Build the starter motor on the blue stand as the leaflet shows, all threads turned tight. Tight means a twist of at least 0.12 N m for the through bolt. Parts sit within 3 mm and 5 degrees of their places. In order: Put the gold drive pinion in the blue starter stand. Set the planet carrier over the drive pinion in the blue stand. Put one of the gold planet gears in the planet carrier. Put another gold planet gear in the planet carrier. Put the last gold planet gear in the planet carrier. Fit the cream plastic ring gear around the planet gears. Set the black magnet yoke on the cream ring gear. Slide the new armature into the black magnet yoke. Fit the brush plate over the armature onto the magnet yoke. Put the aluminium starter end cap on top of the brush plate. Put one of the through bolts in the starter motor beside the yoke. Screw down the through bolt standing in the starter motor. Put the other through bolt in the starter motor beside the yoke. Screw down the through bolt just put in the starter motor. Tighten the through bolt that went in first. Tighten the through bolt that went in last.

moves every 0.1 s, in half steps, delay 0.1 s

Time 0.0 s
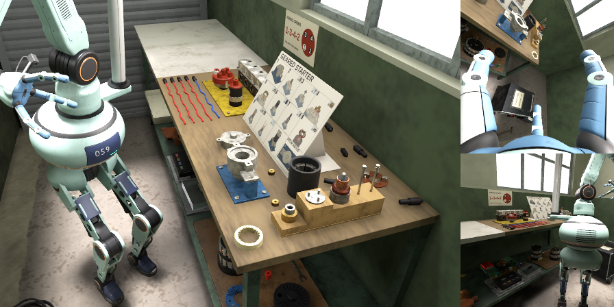C533 R396607464593536490505460408142t500418647i571541647m429541647e374526522

hold
B501500503
B503500510
B506500519
B510501529
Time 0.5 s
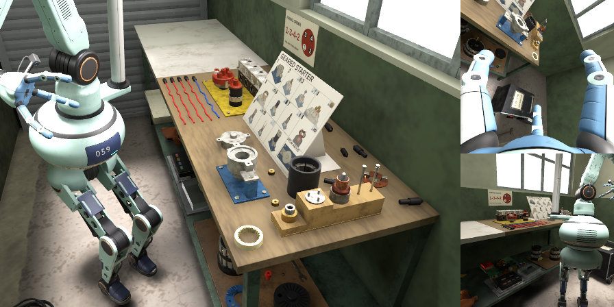C533 R399607464593536491507460408142t500418647i571541647m429541647e375526522

B513501539
B515501548
B518501555
B520502562
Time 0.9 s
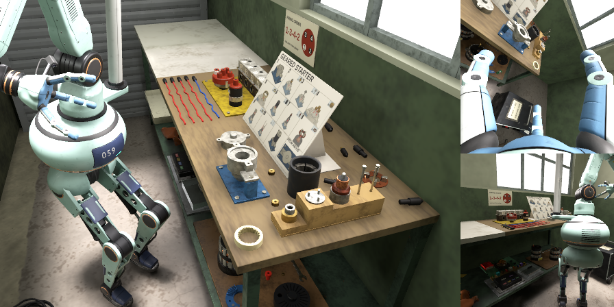C533 R412607464593536501516460410142t500418647i571541647m429541647e382526519

B521502567
B523502573
B525502576
B525502578
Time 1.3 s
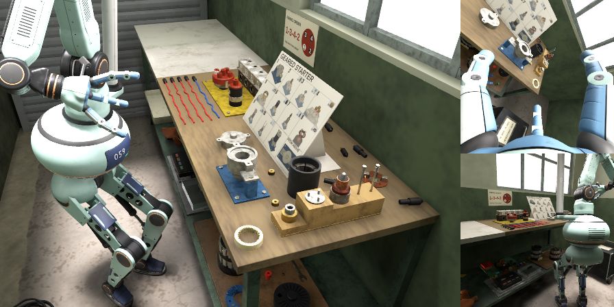C533 R440607468591536523537460416142t500418647i571541647m429541647e396526515

B525503579
B526503580
B525502578
B524502575
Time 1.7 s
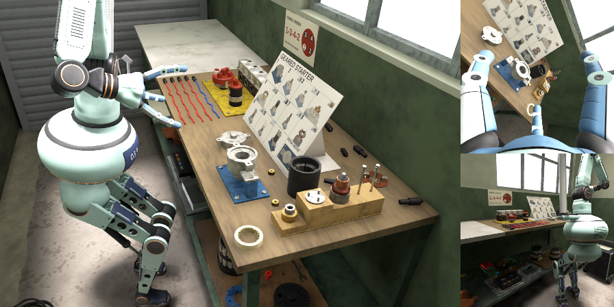C533 R467607480582536544556460427142t500418647i571541647m429541647e414526514

B523502571
B522502568
B520502562
B517502553
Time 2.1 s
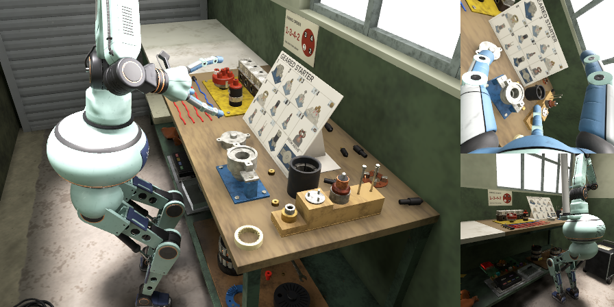C533 R489608495571536561570461441142t500418647i571541647m429541647e429526518

B514501545
B512500538
B509500529
B506500518
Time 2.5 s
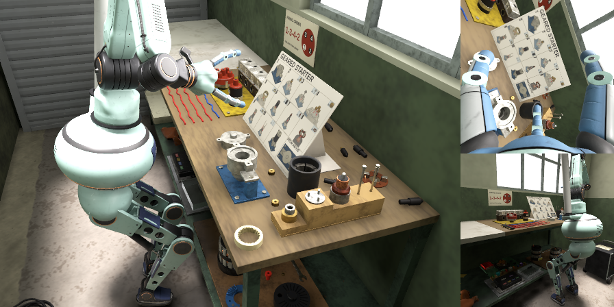C533 R500608506563536569577461451142t500418647i571541647m429541647e439526521

B503500509
hold
hold
hold
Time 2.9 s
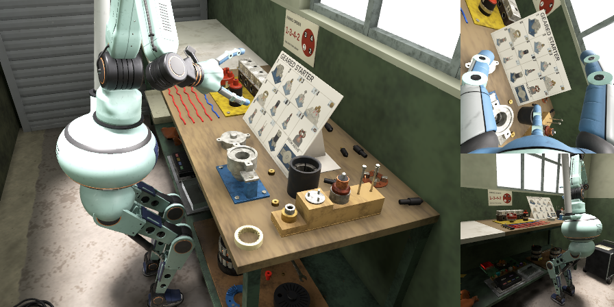C533 R502607508561536571579460452142t500418647i571541647m429541647e441526523

hold
R505506496499496503500t500502500i498499500m502499500
R509514490495494504500t500512500i490494500m510494500
R513522484492492508500i490494500m510494500
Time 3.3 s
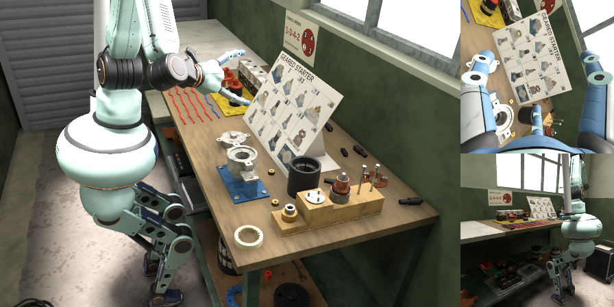C533 R502608508559537572580461454142t500420647i569540647m431540647e441526522

R514528481490488511500t500510499i491495499m509495499
R514536477488484512500t500507499i491495499m509495499
R514544472484482513500t500506500i490495500m510495500
R515552465479480518500t500506500i489494500m511494500
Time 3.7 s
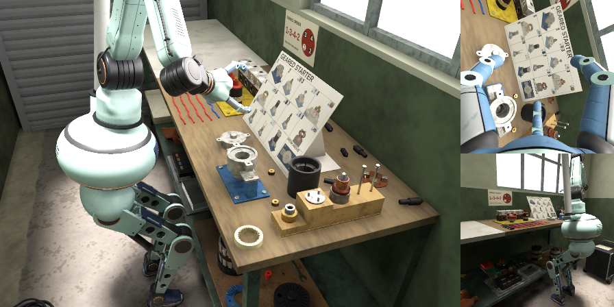C533 R505616503548547574587464466115t500433646i556532646m444532646e446529517

R515556459476480519500t500506500i489494500m511494500
R513556453474480520500t500507500i490494500m510494500
R512552451473482518500t500508500i490494500m510494500
R515550448472482516500t500508500i490494500m510494500
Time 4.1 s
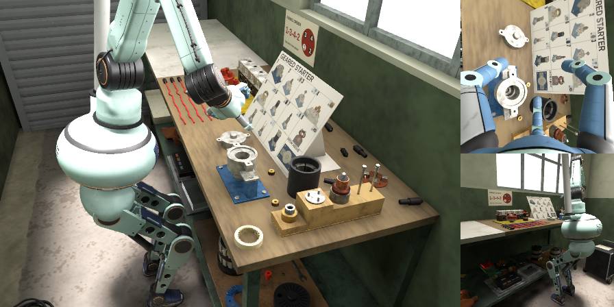C533 R507628494529566570595473486091t500441646i544526647m456526647e453534510

R516548445471482514500t500509500i490494500m510494500
R519546442471482513500t500509500i490494500m510494500
R520540441470484511500t500511500i490494500m510494500
R524536440469486509500t500512500i490494500m510494500
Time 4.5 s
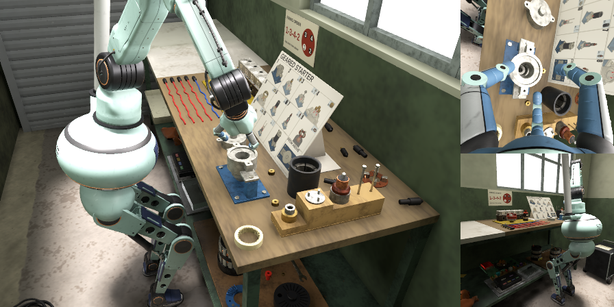C533 R510638483514580559598481502069t500451646i534520647m466520647e460540504

R526532439471486508500t500512500i496497500m504497500
R530528439472486506500t500512500i496498500m504498500
R535526439471488504500t500502500
R537524440473488503500t500506498i488493496m512493496
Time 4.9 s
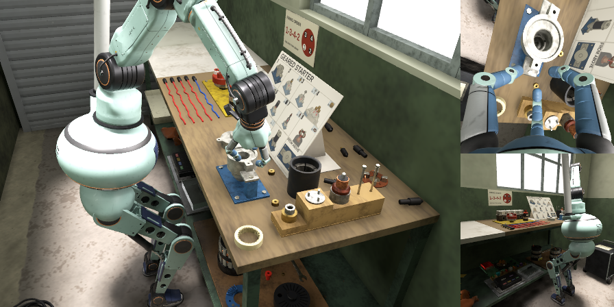C533 R517646467502592539598490518045t500467647i525515647m475515647e466546501

R540520441473488503500t500505500i499500500m501500500
R545518443474488500500t500508498i492495497m508495497
R549516446475488498500t500515495i485491492m515491492
R550514448475488498500t500500501i504502501m496502501
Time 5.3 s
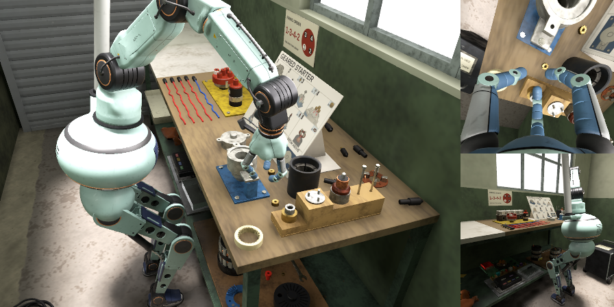C533 R526651453498598521596496528030t500473645i518511645m481511645e472553498

R551514452477490497500
R550512459481492495500
R546510465483492496500
R537510475488494497500
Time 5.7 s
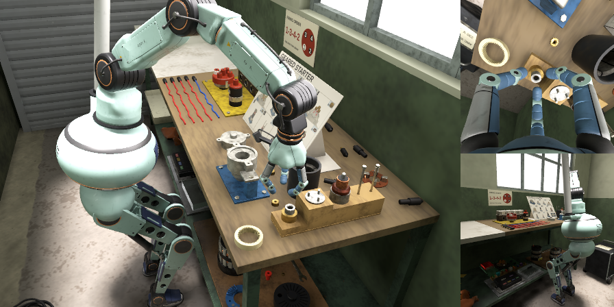C533 R537654443499600505593499536037t500472647i523513646m477513646e477560496

R529512487492496497500
R519514494
R510512498
R504510498
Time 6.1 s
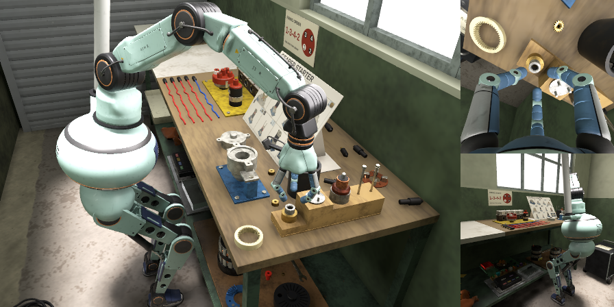C533 R542656440500600500592500538039t500472647i524514646m476514646e481566494

R500508500
hold
R501502502
hold
hold
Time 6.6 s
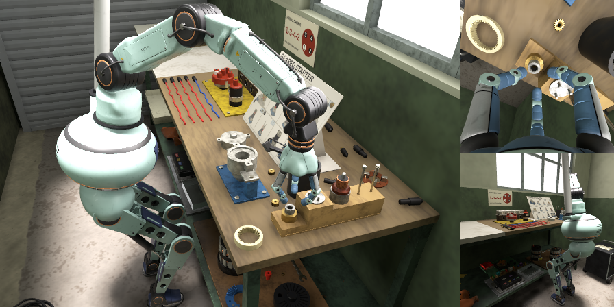C533 R543658440500600500592500538039t500472647i524514646m476514646e481567494

hold
R495510498
R490522498
R491530499
R493532499
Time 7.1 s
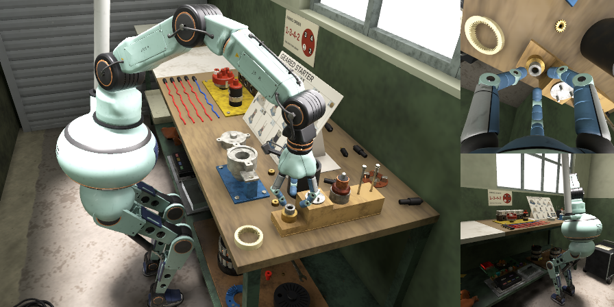C533 R542659440500600500592500538039t500472647i524514646m476514646e481567494

R497526499
R497520499
R498512501
hold
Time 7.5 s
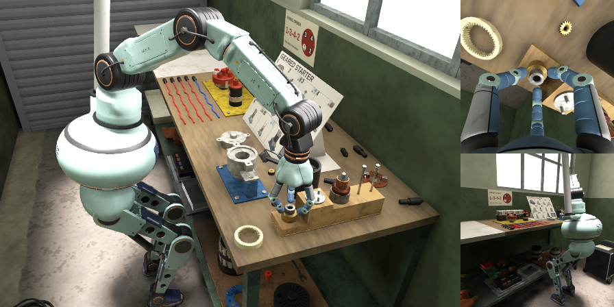C533 R541666440500600500592500538039t500472647i524514646m476514646e482569493

hold
Rt500505500i496498500m504498500
hold
Rt500505500
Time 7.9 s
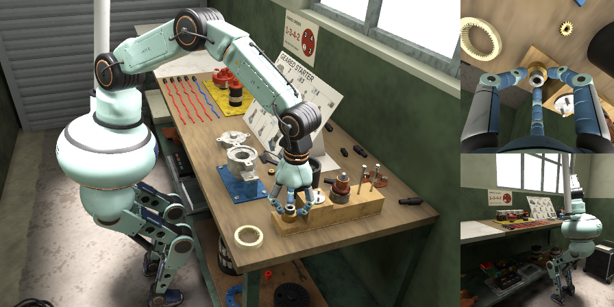C533 R541666440500600500592500538036t500474647i522513646m478513646e482569493

Rt500505500i496498500m504498500
Rt500505500i496498500m504498500
Rt500505500
Rt500501500i496498500m504498500
